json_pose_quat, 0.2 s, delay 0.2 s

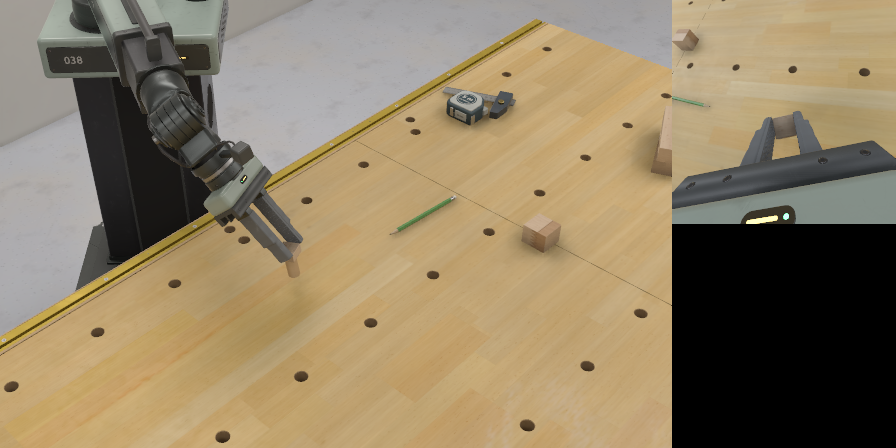R 683 366 82, 24 60 -76, 91 -40 -4, 29. Camera 1838 432 1058, -78 1 -63, 2 100 -1
{"arm": {"position": [0.683, 0.366, 0.082], "rotation": [0.203, -0.790, -0.507, -0.280], "gripper": 0.029}}

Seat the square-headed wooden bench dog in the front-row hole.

{"arm": {"position": [0.684, 0.272, 0.080], "rotation": [0.203, -0.857, -0.383, -0.278], "gripper": 0.000}}
